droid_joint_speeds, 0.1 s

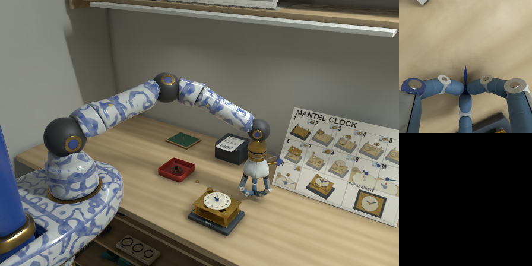R joints 15 73 -53 70 58 64 83, 491 -391 20, 0 -1 -100, -91 -42 1, 7, tips 0 -12 131, 10 5 132, -10 5 131. Torso joints 558. Base. Camera -446 -791 766, 74 50 -45, 56 -83 0

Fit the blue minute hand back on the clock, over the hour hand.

[-0.30, -0.38, -0.37, 0.87, 0.20, 0.09, -0.12, 1.00, 0.000, 0.000, 0.000, 0.000, 0.000, 0.000, 0.000, 0.000, 0.000, -0.004, 0.000, 0.000, 0.00]
